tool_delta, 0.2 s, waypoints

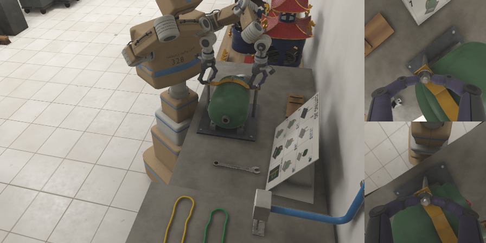R 87 862 1299, 0 100 0, 75 0 66, 22, tips 0 -20 129, 0 19 131. L 328 861 1234, -1 100 0, -78 -1 -62, 21, tips 0 19 129, 0 -18 131. Base. Camera 1066, -4 65 76, 100 6 0

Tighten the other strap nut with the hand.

R500500499500500443501t500500500i500500500 L500500500501500444501t500500500i500500500 B500500500
